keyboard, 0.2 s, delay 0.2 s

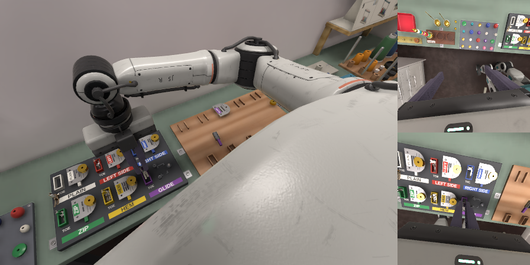R -151 449 237, 5 100 -7, 86 -1 52, 8. L -505 207 -144, 0 100 0, 74 0 67, 128. Base. Head -42 52. Camera 511, 0 79 61, 100 0 0

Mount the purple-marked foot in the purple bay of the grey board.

R> f1 x2
